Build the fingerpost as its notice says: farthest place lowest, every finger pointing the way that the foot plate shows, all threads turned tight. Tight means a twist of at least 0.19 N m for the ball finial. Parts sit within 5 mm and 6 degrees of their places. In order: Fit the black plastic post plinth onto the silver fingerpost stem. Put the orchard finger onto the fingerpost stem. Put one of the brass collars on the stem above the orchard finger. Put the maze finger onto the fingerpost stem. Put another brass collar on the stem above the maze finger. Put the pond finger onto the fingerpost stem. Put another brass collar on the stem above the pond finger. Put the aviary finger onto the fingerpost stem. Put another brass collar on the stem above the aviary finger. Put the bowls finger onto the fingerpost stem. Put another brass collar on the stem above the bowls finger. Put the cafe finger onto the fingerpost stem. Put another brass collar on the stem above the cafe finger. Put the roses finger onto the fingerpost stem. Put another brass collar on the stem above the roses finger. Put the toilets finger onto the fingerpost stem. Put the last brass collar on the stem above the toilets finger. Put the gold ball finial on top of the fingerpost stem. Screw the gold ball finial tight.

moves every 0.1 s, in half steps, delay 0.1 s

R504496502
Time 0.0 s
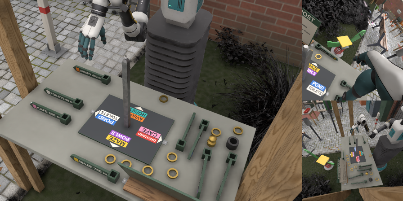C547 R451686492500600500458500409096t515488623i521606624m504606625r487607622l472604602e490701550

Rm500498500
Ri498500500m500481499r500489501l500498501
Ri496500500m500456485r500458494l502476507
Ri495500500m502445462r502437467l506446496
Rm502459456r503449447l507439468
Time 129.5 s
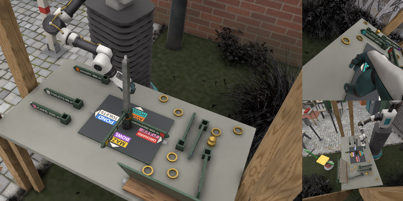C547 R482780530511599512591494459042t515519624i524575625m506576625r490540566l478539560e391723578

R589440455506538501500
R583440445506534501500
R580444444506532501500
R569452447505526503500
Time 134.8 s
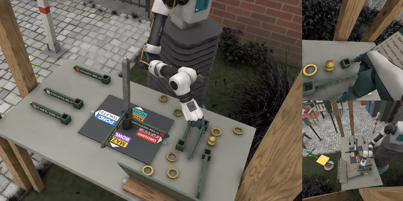C547 R565761456519598509542500409071t515488623i515605624m506543575r490540566l478539560e511742541

B546519480
B544518481
B541517482
B538516484
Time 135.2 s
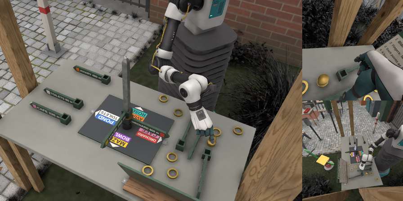C547 R573761444520598508537500407071t515488623i515605624m506543575r490540566l478539560e524742532

B534515486
B531514487
B527512488
B523510490
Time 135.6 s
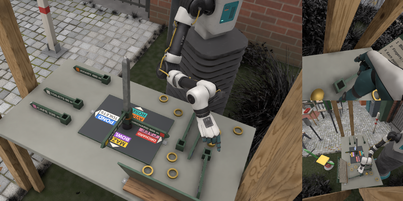C547 R579761436520598507533500406071t515488623i515605624m506543575r490540566l478539560e533742526

B519508492
B514506494
B510504496
B506502498
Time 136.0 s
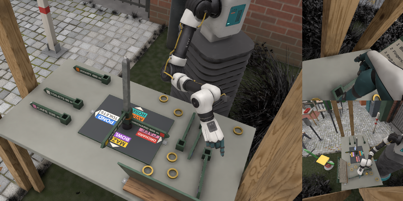C547 R581761431520598507531500405071t515488623i515605624m506543575r490540566l478539560e537742522

hold
hold
hold
hold
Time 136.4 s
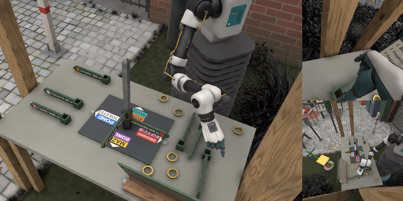C547 R581761431520598507531500405071t515488623i515605624m506543575r490540566l478539560e538742522

hold
R487508494501496498500t500510501i500490501
R469520487504490497500t500511501i500488501
R446534478505486494500t500513500i500487499
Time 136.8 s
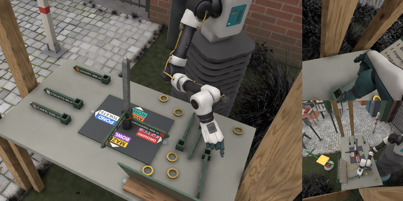C547 R579763430521597509534501406058t516496624i515596625m506543575r490540566l478539560e534740521

R433540473506484492500t500510496i500487490
R420544471508482488500t500510491i500493493
R413540472509482487500t499505493i500496492
R406536478510486485500t499503495
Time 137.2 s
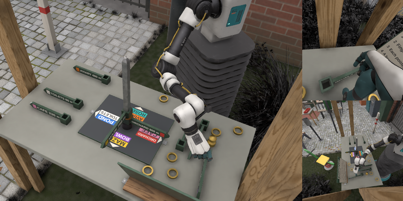C547 R566772425526595516544503410041t516508619i515584618m506543575r490540566l478539560e525733517

R402532487508488484500t499502499i500497499m500500499
R400528499509488482500t499501498i500500499
R403526512509488482500t500501498
R411522522507490481500i500501500
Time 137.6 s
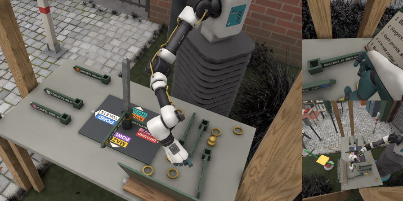C547 R543779423536590526553503415038t514510615i515583615m506543574r490540566l478539560e518722509

R415516531507494481500
R432506533505498485500
R452500530505500489500
R475498519504500493500
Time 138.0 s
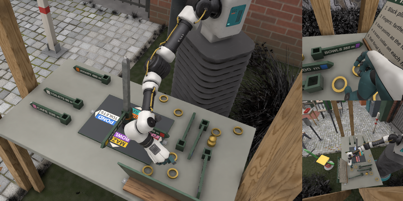C547 R529782429545584531556500417038t515511614i515583615m506543574r490540566l478539560e516716505

hold
hold
hold
hold
